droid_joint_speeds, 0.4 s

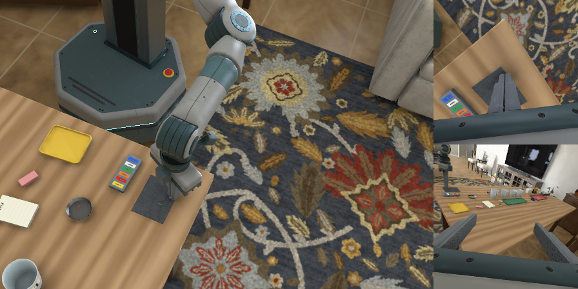R joints 32 26 -19 122 -119 62 -16, 645 -62 226, 56 78 -26, 83 -55 13, 128. L joints 49 61 -36 65 -114 96 -25, 588 677 16, 0 0 -100, 31 95 0, 1. Torso joints 647. Camera 1008 937 1070, -48 -20 -85, -52 85 10

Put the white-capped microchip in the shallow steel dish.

[0.00, 0.00, 0.00, 0.00, 0.00, 0.00, 0.00, 0.00, 0.08, 0.02, -0.06, 0.19, -0.03, 0.00, -0.36, 1.00, 0.000]
